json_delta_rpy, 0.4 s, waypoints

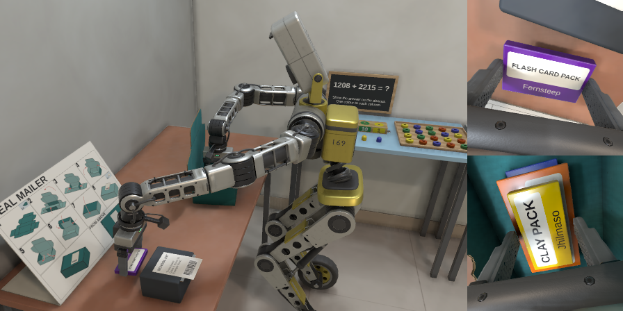R 366 138 806, 0 0 -100, 99 17 0, 66. L 461 650 824, 13 1 -99, -12 99 0, 94. Base. Camera -21 1339 1565, 23 -85 -47, -96 -26 0

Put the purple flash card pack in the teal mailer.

{"right": {"position": {"x": 2.4, "y": -123.6, "z": 71.1}, "rotation": {"roll": -0.1, "pitch": 0.0, "yaw": -0.1}}, "left": {"position": {"x": 0.1, "y": 0.1, "z": 0.3}, "rotation": {"roll": 0.1, "pitch": 0.0, "yaw": 0.0}, "grip": 0.80}, "base": {"forward": -0.1, "left": 0.0, "turn_left": 0.0}}
